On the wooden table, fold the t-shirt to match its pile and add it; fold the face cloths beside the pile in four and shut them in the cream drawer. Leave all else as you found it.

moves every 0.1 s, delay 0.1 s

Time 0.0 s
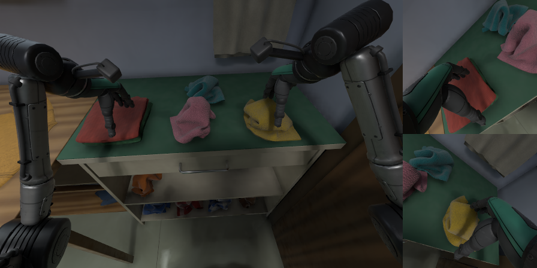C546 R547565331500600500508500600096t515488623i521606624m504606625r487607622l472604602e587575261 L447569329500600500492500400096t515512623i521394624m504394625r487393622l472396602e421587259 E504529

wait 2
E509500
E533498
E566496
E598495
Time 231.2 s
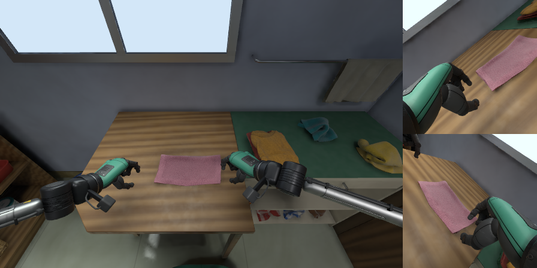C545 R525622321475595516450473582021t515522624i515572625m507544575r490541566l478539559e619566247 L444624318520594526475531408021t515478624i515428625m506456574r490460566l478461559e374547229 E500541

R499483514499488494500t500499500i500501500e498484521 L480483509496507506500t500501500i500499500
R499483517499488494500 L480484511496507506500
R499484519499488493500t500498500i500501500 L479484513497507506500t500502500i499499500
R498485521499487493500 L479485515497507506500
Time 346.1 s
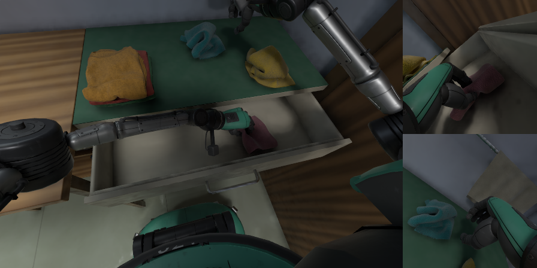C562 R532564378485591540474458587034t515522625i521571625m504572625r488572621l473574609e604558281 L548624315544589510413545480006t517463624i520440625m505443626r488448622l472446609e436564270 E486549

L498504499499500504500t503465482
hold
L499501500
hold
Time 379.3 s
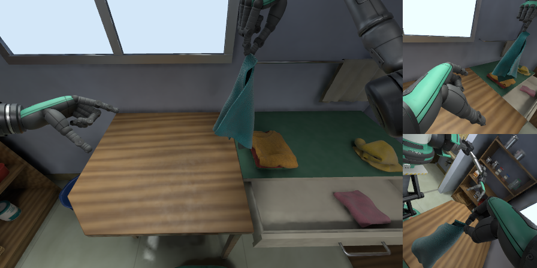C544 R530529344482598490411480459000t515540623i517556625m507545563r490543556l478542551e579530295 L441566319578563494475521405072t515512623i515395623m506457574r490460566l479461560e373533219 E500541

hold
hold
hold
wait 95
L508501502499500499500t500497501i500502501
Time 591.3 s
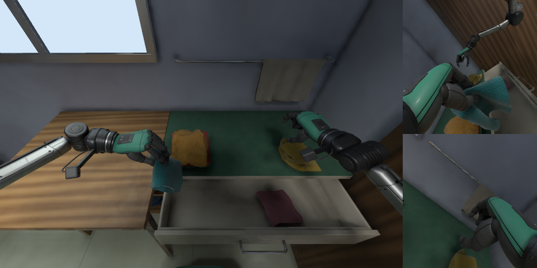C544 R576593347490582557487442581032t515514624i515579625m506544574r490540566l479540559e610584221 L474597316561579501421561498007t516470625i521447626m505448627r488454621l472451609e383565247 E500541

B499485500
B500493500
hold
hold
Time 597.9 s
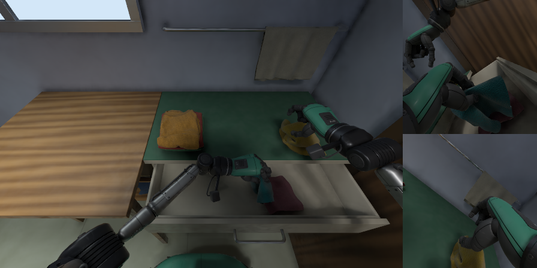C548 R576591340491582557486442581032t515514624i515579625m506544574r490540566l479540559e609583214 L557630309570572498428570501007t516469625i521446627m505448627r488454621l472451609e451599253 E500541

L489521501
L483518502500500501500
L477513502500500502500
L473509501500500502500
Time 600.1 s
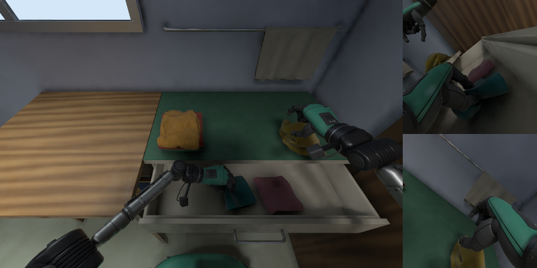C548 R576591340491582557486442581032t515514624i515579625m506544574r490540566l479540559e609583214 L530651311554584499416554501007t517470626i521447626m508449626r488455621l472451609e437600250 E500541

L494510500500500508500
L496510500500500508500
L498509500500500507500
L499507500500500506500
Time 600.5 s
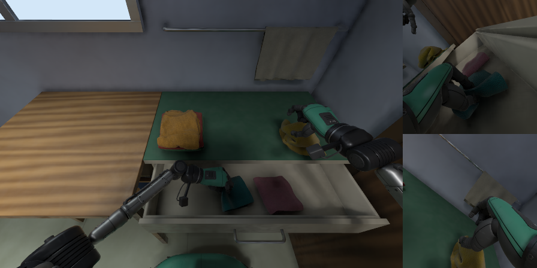C548 R576591340491582557486442581032t515514624i515579625m506544574r490540566l479540559e609583214 L527656311545589499411545502007t517471626i521448626m508449626r488455620l472451609e435599252 E500541

hold
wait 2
Lt503457481i497522489m497512494r500501499
Lt501467487i498514494m496506496r499495500l499495501
Lt499488496i500496499m496494499r499487501l499488501
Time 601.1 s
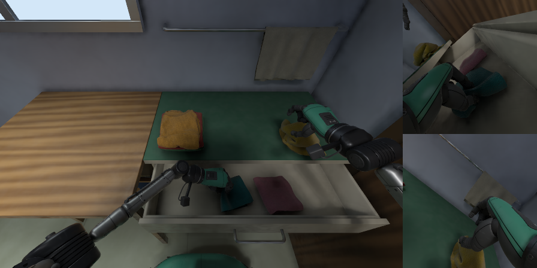C548 R576591340491582557486442581032t515514624i515579625m506544574r490540566l479540559e609583215 L527657311541591499409541502007t517471626i521449626m509450626r488455620l472451609e435599253 E500541

Lt498504499i500486500m497483501r499476503l500479501
Lt499506499i502484499m499487499r500481501l501483500
Lt499507499i501485498m499485499l501491499
L500500500i500491499m498489499r500496499l501496499
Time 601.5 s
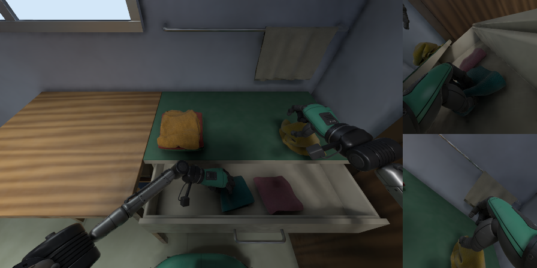C548 R576591340491582557486442581032t515514624i515579625m506544574r490540566l479540559e609583214 L526658311540592499409540501022t515473625i521436626m505437626r487434623l472432610e435599253 E500541

Lt500501500i500498500m499491500
Lt500499500i500502501m500498500r500499500
Lt500493499i499500500r500501500l500501500
Lt501485497i499503499m501504500
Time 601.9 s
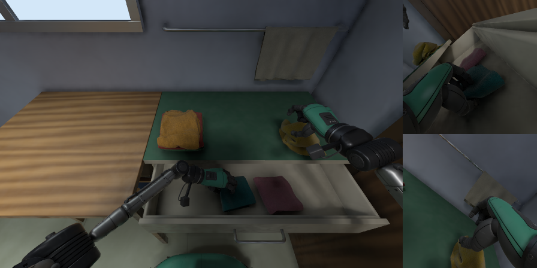C548 R576591340491582557486442581032t515514624i515579625m506544574r490540566l479540559e609583214 L526658311540592499408540501034t515477624i521429625m503426625r487430622l473428609e435599253 E500541

Lt502479494i499507498m500506499
Lr500501500
Lt500492498r500502500l500502500
Lt499500501i500502500m500502500r500503500
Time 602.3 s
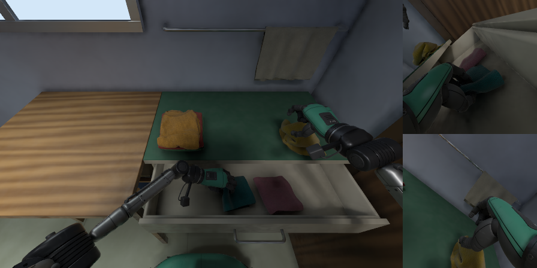C548 R576591340491582557486442581032t515514624i515579625m506544574r490540566l479540559e609583214 L526658311540592499408540502014t517460620i520432624m504431624r487431622l472430609e435599253 E500541

Lt499503502i501500501m500501501l500502500
L495499499t499504501i501500500r500501500
L487498499500500501500t499507501r500499500l500499500
L481495499500500503500t499513502i500498500m500498500r500495500l500495500
L480489499501500503500t499513502i500497501m500497500r500494500
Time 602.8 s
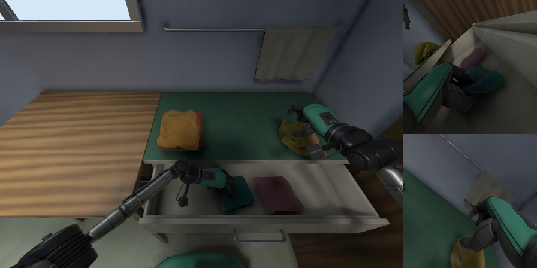C548 R576591340491582557487442581032t515514624i515579625m506544574r490540566l479540559e609583214 L524657310540592499408540501019t516465623i521432625m504431625r487434622l472432609e433598252 E500541

L482481498500500503500l500496500
L485473498500500503500
L488469499
L489470499500499501500e479492501
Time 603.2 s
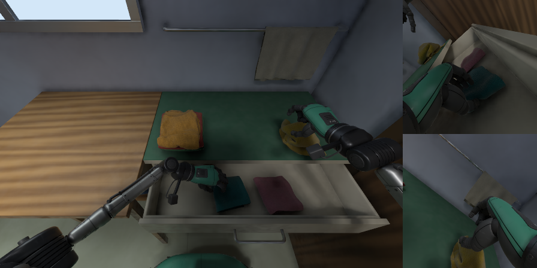C548 R576591340491582557486442581032t515514624i515579625m506544574r490540566l479540559e609583214 L516650310535594500406535502034t515478625i521429626m504429625r487428622l472427609e424597251 E500541

L489471499499498500500
L489471499499497500500
L490471498500497500500
L491471498500498500500
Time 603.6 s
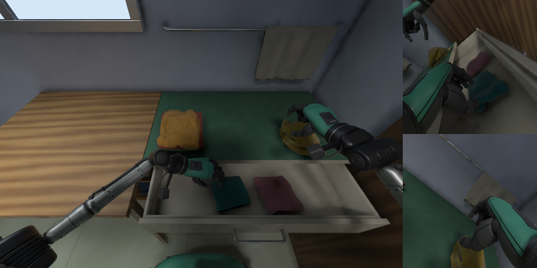C548 R576591340491582557486442581032t515514624i515579625m506544574r490540566l479540559e609583214 L511636309535594501406535499035t515478625i521429626m504429625r487428622l472426609e415593250 E500541

L491471498500498500500
L492470499500497500500
L494474498
L495480499499499500500
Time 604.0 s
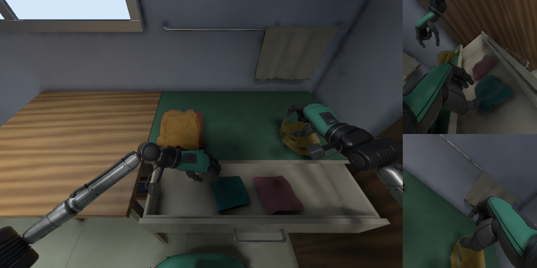C548 R576590340491582557486442581032t515514624i515579625m506544574r490540566l479540559e609583214 L507624308534594503406534495035t515478625i521429626m504429625r487428622l472426609e409590249 E500541

L497488500499499500500
L499495500
hold
hold
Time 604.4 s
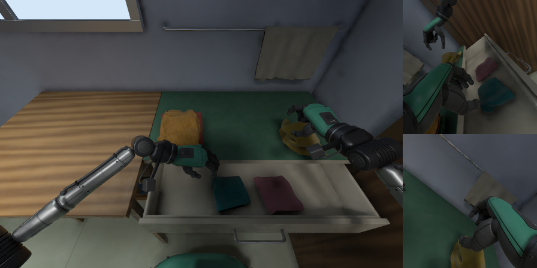C548 R576591340491582557486442581032t515514624i515579625m506544574r490540566l479540559e609583214 L505618308534594502406534493035t515478625i521429626m504429625r487428622l472426609e407588250 E500541

R510501496501501500500t500499500i500501500
R521503491t500497500i500503500
R530507488502501501500
R534510486503501501500
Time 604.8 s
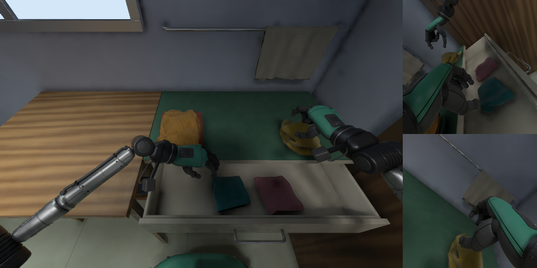C548 R580591338491581558487442580033t515514624i515580625m506544574r490540566l479540559e611581211 L505618308534594502406534493035t515478625i521429626m504429625r487428622l472426609e407588249 E500541

R535513487504502500500t500498500i500502500
R534515488504502500500t500498500i500502500
R532517490503502501500t500497500i500503500
R529518492503502501500
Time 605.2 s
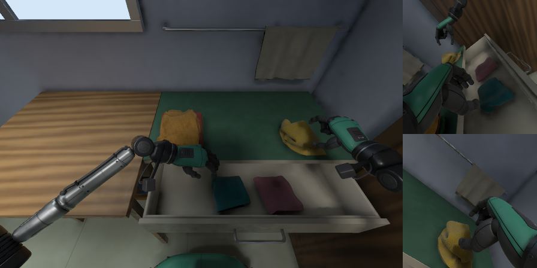C548 R595596333492578562489437577037t515511624i515583625m506544574r490540566l479540559e614573201 L505618308534594502406534493035t515478625i521429626m504429625r487428622l472426609e407588250 E500541

R527519494503502500500t500497500i500503500
R525521496503502500500
R523524497503501500500t500497500i500502500
R521527498503501500500i500502500
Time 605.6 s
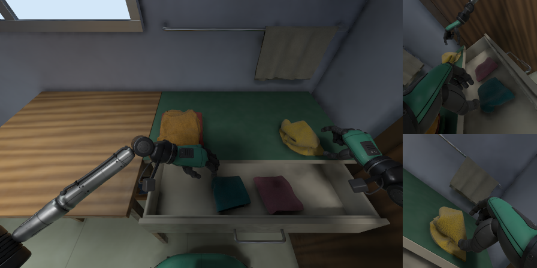C548 R607605330493575566492434574042t515508624i515586625m506544574r490540566l479540559e619565200 L505618308534594502406534493035t515478625i521429626m504429625r487428622l472426609e407588250 E500541

R519530499503501500500t500498500i500502500
R517531500503501500500t500498500i500502500
R513528500502501500500
R508521499
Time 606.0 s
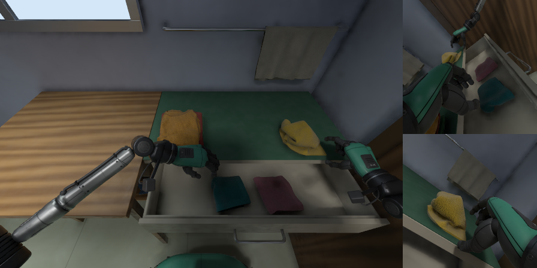C548 R615617330493572569493430571045t515505625i515588625m506544574r490540566l479540559e621563205 L505618308534594502406534493035t515478625i521429626m504429625r487428622l472426609e407588250 E500541

R504511499
hold
hold
hold
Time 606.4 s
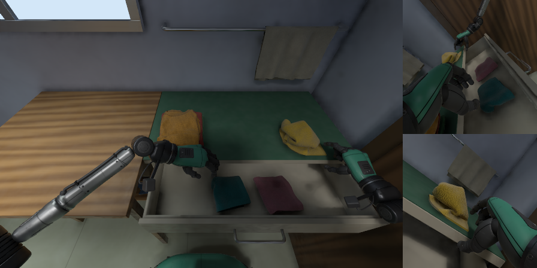C548 R618623330493571570493430571047t515505625i515589625m506544574r490540566l479540559e621565207 L505618308534594502406534493035t515478625i521429626m504429625r487428622l472426609e407588250 E500541

R500505501498501500500
R500510501496502500500
R499511501495502500500
R499510501495501500500
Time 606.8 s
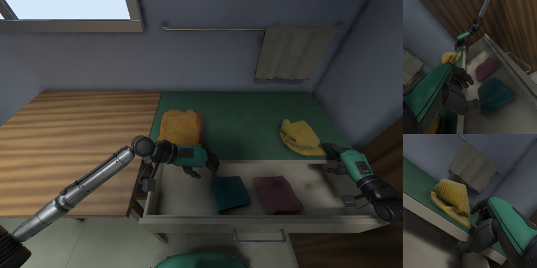C548 R618626330495574567495432574047t515505625i515589625m506544574r490540566l479540559e620566207 L505618308534594502406534493035t515478625i521429626m504429625r487428622l472426609e407588250 E500541

R500506501496500500500
hold
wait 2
R500500500
R500501500
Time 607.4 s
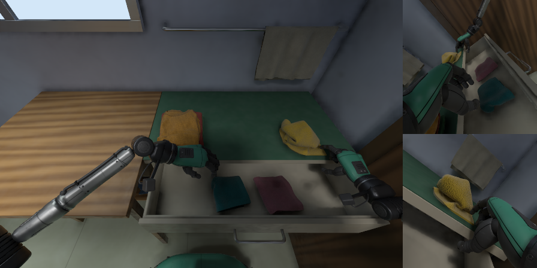C548 R618628330495577564495436577047t515505625i515589625m506544574r490540566l479540559e621566208 L505618308534594502406534493035t515478625i521429626m504429625r487428622l472426609e407588250 E500541

R500503500
R500503500
R500503500
R500503500
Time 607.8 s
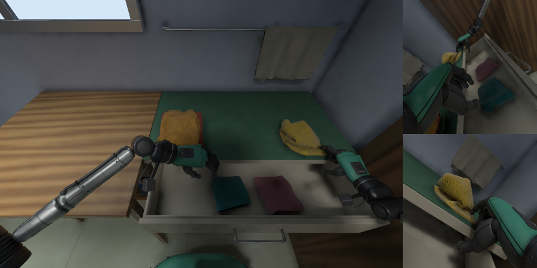C548 R618629330495577564495436577047t515505625i515589625m506544574r490540566l479540559e620567209 L505618308534594502406534493035t515478625i521429626m504429625r487428622l472426609e407588250 E500541

R500503500
R500503500
R500503500
R500503500
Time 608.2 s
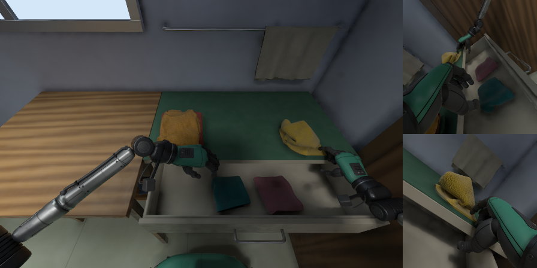C548 R618631330495577564495436577047t515505625i515589625m506544574r490540566l479540559e620567209 L505618308534594502406534493035t515478625i521429626m504429625r487428622l472426609e407588250 E500541

R500503500
hold
R500499500
hold
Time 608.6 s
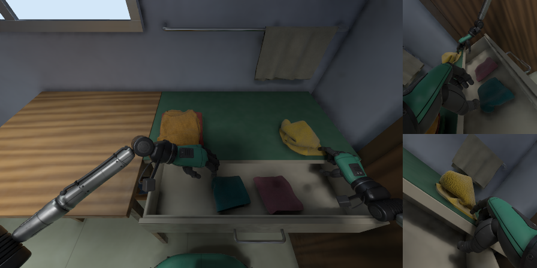C548 R618632331495576564495436576047t515505625i515590625m506544574r490540566l479540559e620568210 L505618308534594502406534493035t515478625i521429626m504429625r487428622l472426609e407588250 E500541

R500500500
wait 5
R500501500
Ri500498501
R500501500
R500502498
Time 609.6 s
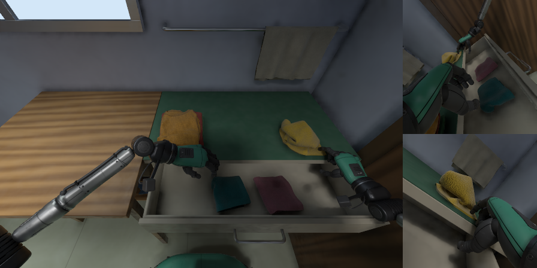C548 R618631330495577564495436576047t515505625i515590626m506544574r490540566l479540559e620568210 L505618308534594502406534493035t515478625i521429626m504429625r487428622l472426609e407588250 E500541

R500502496
R500501494i501497500
R500501492
R500501490i501495500
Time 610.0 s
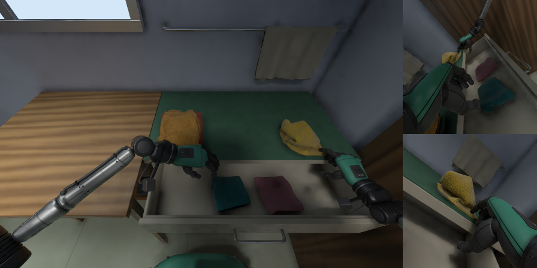C548 R618632328495577564495436576048t515505625i515592626m506544574r490540566l479540559e620567208 L505618308534594502406534493035t515478625i521429626m504429625r487428622l472426609e407588250 E500541

R500501490
R500501490i500494500
R500501490i500493500
R500501490
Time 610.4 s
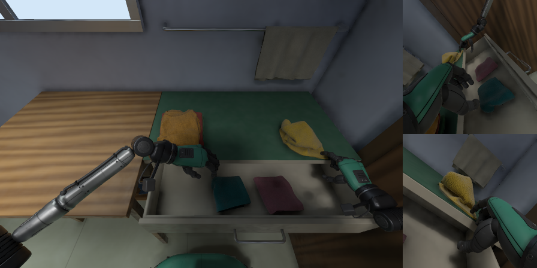C548 R618632325495576564495436576048t515505625i515591625m506544574r490540566l479540559e620566205 L505618308534594502406534493035t515478625i521429626m504429625r487428622l472426609e407588250 E500541

R500501491i500493500
R500501492
R500502493500501500500
R500502494i500493501
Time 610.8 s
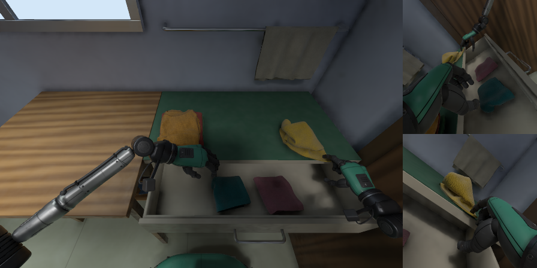C548 R618632321495576564495436576048t515505625i515591625m506544574r490540566l479540559e620565203 L505618308534594502406534493035t515478625i521429626m504429625r487428622l472426609e407588250 E500541

R501501496i500492501
hold
Ri500491501
Ri500491501
Ri500490500
R500499500500500500500i500496500
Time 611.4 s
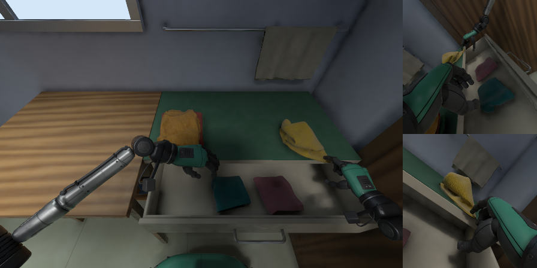C548 R618632320495576565495435576048t515505625i515591626m506544574r490540566l479540559e619565201 L506618308534594502406534493035t515478625i521429626m504429625r487428622l472426609e407588250 E500541

R500498500501500500500t500508500i500491500m500500499r500500499
R500497501503499500500t500502500i500501500m500499500r500500499
R499497504505499500500t501506500i501492500
R497498507506500500500t501515499i501483499m500500497r500500497l500500498
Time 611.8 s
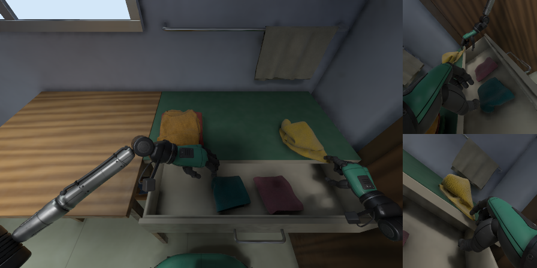C548 R618631321495574567494433574042t515509625i515587625m506543574r490540566l479540559e619565201 L505618308534594502406534493035t515478625i521429626m504429625r487428622l472426609e407588250 E500541

R497499508506500500500t500501500i500498500m499500500r500500501l500499500
R498501507505500500500t500511499i500491499m500500498r500500499l500500499
R499503505504500500500t500494500i500506500m500500502r500500502l500500501
R499503503t500496500i500504500l500500501
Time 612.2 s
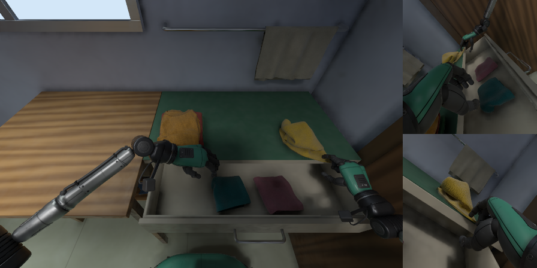C548 R617630324495568573495427568028t515518624i515578625m506543573r490540565l479539558e618569203 L505618308534594502406534493035t515478625i521429626m504429625r487428622l472426609e407588250 E500541

Ri500507500
R500501501i500504500
hold
hold
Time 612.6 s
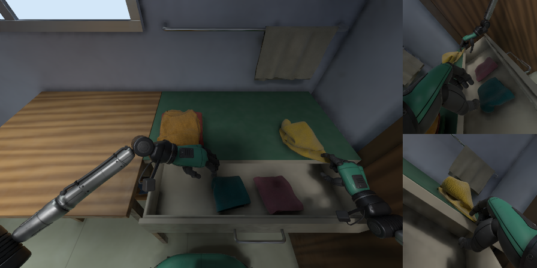C548 R617631325495568574495426567037t515512624i515585625m506543574r490540566l479539560e617571204 L505618308534594502406534493035t515478625i521429626m504429625r487428622l472426609e407588250 E500541

Ri500499501
R500500500
R500501500i500498500
Ri500498500
R500502500i500498500
Ri500497500
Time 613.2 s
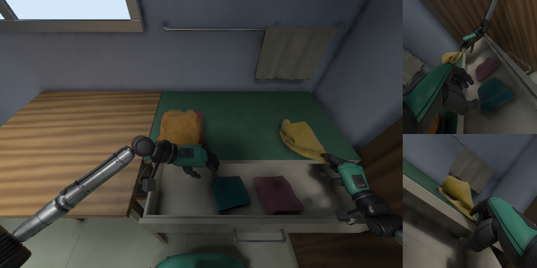C548 R617632325495567574494426567038t515511624i515584626m506543574r490540566l479539560e617571205 L505618308534594502406534493035t515478625i521429626m504429625r487428622l472426609e407588250 E500541

R500502499
R500502498i501496500
R500502497
R500501495i501494500
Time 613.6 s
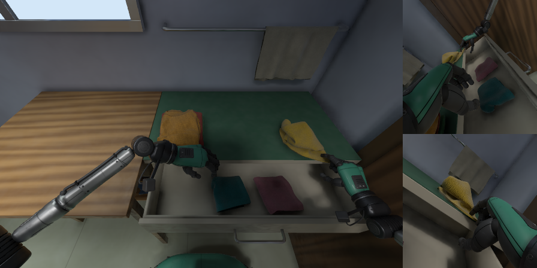C548 R617632324495567574494426567038t515511624i515586626m506543574r490540566l479539560e617571204 L505618308534594502406534493035t515478625i521429626m504429625r487428622l472426609e407588250 E500541

R500501493i500493499
R500501493
R500501493i500492499
R500501494
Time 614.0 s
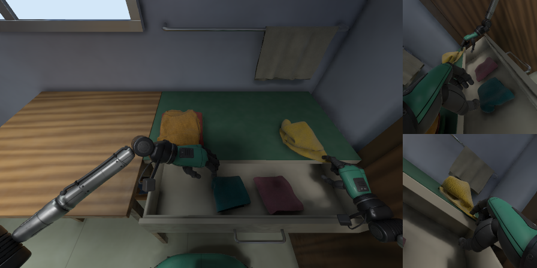C548 R617632322495567574494426567038t515511624i515585625m506543574r490540566l479539560e617570203 L506618308534594502406534493035t515478625i521429626m504429625r487428622l472426609e407588250 E500541

R500502495i501492500
Ri501492500
hold
hold
R500498500t500502500i500497501
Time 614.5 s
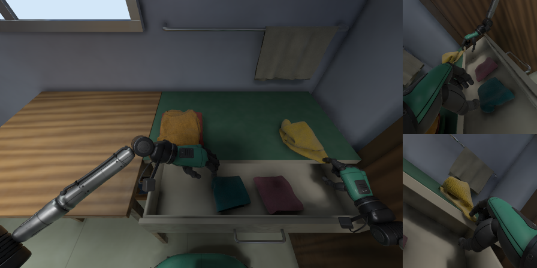C548 R617632321495567574494426567036t515511624i515582625m506543574r490540566l479539560e617570202 L506618308534594502406534493035t515478625i521429626m504429625r487428622l472426609e407588250 E500541

R499496500t500506500i500493500m500500499r500500499
R499496501t500501500i500498500m499500500r500501500
R500497501t500504500i500495500m500500501
R500497502t500504500m500500501
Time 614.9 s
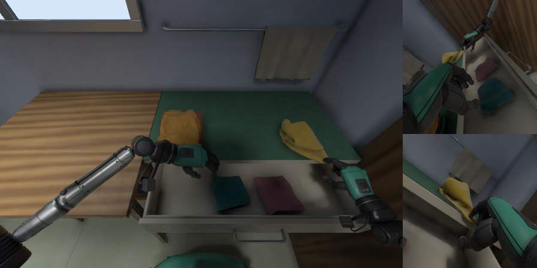C548 R617631321495568574494426567031t515514624i515578625m506543574r490540566l479539560e617569201 L505618308534594502406534493035t515478625i521429626m504429625r487428622l472426609e407588250 E500541

R499497502i500496500
R500497502t500504500i500496500
R500498502t500504500i500495500r500499500
R500497502t500504500i500495500
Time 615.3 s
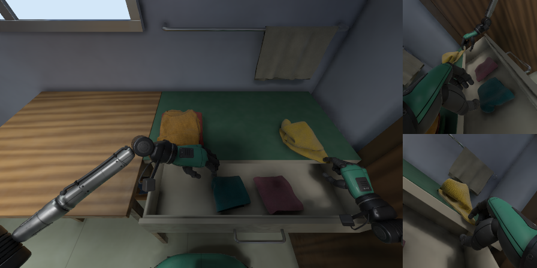C548 R617630322495568574494426567024t515519624i515574625m506543575r490541566l479539560e617569201 L505618308534594502406534493035t515478625i521429626m504429625r487428622l472426609e407588250 E500541

R500497502t500504500i500495500
R500497502t500504500i500495500
R500497502t500505500i500495500
R500498502i500495500
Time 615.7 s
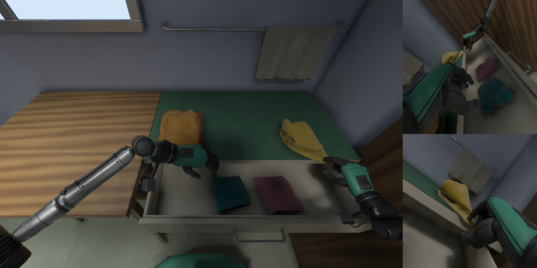C548 R616629323495568574494426567017t516524625i515568626m506543575r490540566l479539560e617569202 L505618308534594502406534493035t515478625i521429626m504429625r487428622l472426609e407588250 E500541

R499498502t499505500i500495500
R499498502t499505500i500495500
R500497502t499505500i500494500
R500497502t500505500
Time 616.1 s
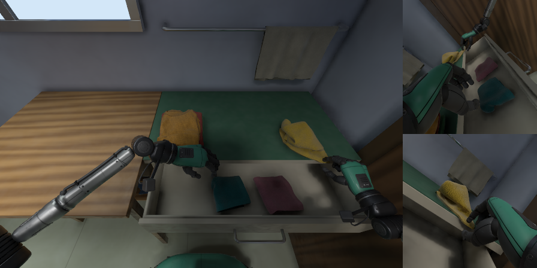C548 R616628323495568574494426567008t515530625i515563626m506543575r490540566l479539560e617569202 L505618308534594502406534493035t515478625i521429626m504429625r487428622l472426609e407588250 E500541

R500497502t500505500i500494500
R500497502t500505500i501494500
R499498502t500505500i501494500
R499499501t500505500i501493499
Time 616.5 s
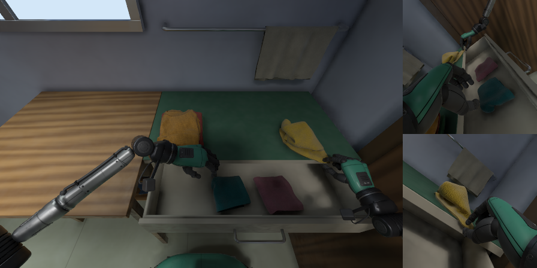C548 R616627324495568574494426567000t515535625i516556626m506543575r490540566l479539560e617569202 L505618308534594502406534493035t515478625i521429626m504429625r487428622l472426609e407588250 E500541

Rt500505500i501493499
Rt500506499i501494498
Rt500507499i501494498
Rt500507499
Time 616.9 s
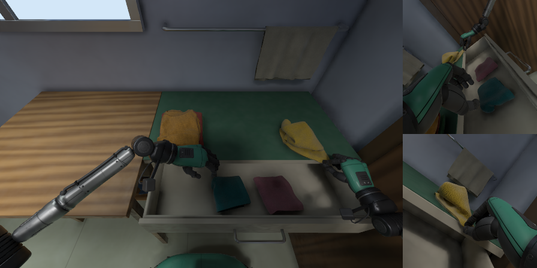C548 R616627324495568574494426567000t515539625i517549625m506543575r490540566l479539560e617569202 L505618308534594502406534493035t515478625i521429626m504429625r487428622l472426609e407588250 E500541

hold
Rt501509499
Rt502515495i502487495m500500498r500500499l500500499
Rt504529487i505475487m500500497r500500497l501500497
Rt506543478i508464477m500500497
